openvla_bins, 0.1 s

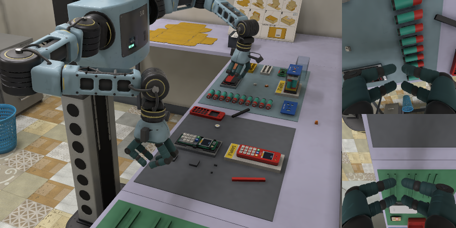R -51 134 938, -5 93 37, 92 19 -34, 7, tips 19 -12 110, 19 12 109, -19 12 109, -19 -12 109. L 280 -151 1559, -10 85 52, -58 38 -72, 8, tips 19 12 109, 19 -12 109, -19 -12 109, -19 12 109. Base. Camera 1492, 0 -88 -48

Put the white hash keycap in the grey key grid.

128 128 128 128 128 128 18 128 128 128 128 128 128 128 128 128 128 128 128 140 120 143 128 131 129 18 128 128 128 128 128 128 128 128 128 128 128 128 128 128 128
